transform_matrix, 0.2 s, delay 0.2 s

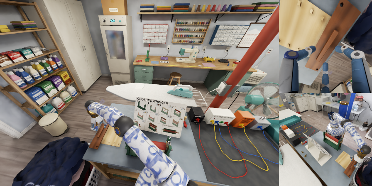R 408 550 912, 0 0 -100, 5 100 0, 60, tips 0 -39 147, 33 19 147, -33 19 147. Base. Camera 25 163 1625, 77 11 -63, 14 -99 0
matrix: -0.999 0.045 -0.005 0.408 0.045 0.999 0.003 0.550 0.005 0.003 -1.000 0.912; gripper: 0.060; thumb: 0.000 -0.039 0.147; index: 0.033 0.019 0.147; middle: -0.033 0.019 0.147
base: 0.000 0.000 0.000

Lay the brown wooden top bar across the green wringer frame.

matrix: -0.999 0.046 -0.003 0.409 0.046 0.999 0.005 0.551 0.004 0.004 -1.000 0.867; thumb: 0.000 -0.038 0.147
